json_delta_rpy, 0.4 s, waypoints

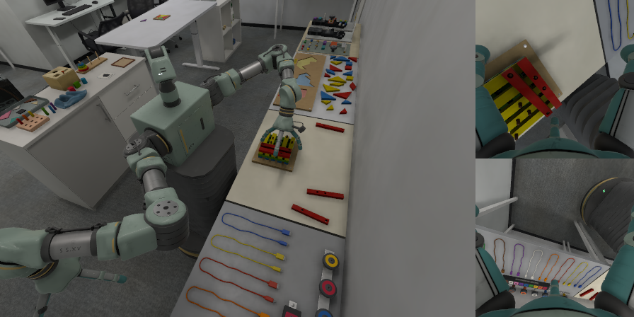R 164 -586 198, 0 0 -100, 0 100 0, 142, tips 0 -108 127, 96 55 129, -96 55 129. L 412 170 119, 7 -47 -88, 16 -87 47, 142, tips 0 101 134, 87 -51 134, -88 -51 134. Base. Camera 621 -488 838, -36 55 -75, 87 49 -5

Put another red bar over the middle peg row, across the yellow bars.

{"right": {"position": {"x": 0.5, "y": -0.2, "z": -0.2}, "thumb": {"thumb_x": 0.0, "thumb_y": -0.7, "thumb_z": -0.7}, "index": {"index_x": 0.2, "index_y": 0.2, "index_z": -0.3}, "middle": {"middle_x": -0.2, "middle_y": 0.2, "middle_z": -0.3}}, "left": {"position": {"x": 97.3, "y": -32.0, "z": 6.9}, "rotation": {"roll": -0.7, "pitch": -0.3, "yaw": 2.6}, "thumb": {"thumb_x": 0.0, "thumb_y": -0.1, "thumb_z": 0.1}, "index": {"index_x": 0.7, "index_y": 0.2, "index_z": 0.1}, "middle": {"middle_x": -0.8, "middle_y": -1.0, "middle_z": -0.4}}, "base": {"forward": 0.0, "left": -0.1, "turn_left": 0.0}}
